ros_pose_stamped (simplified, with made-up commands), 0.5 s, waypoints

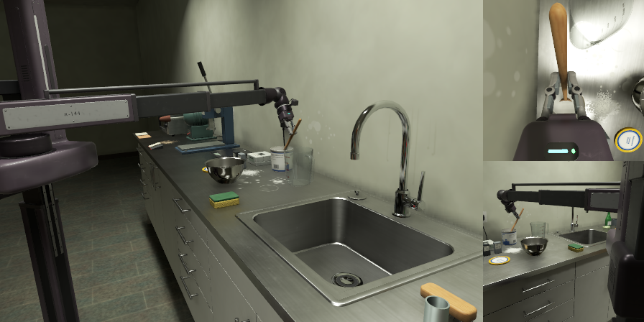R 681 801 1104, 42 -36 -83, -62 -78 2, 11. Camera 1045 -699 1345, -37 90 -23, 93 37 -5
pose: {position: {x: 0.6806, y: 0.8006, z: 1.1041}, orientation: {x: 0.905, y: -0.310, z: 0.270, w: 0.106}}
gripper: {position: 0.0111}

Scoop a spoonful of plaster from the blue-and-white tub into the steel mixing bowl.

pose: {position: {x: 0.6885, y: 0.7940, z: 1.0953}, orientation: {x: 0.917, y: -0.314, z: 0.229, w: 0.093}}
gripper: {position: 0.0000}
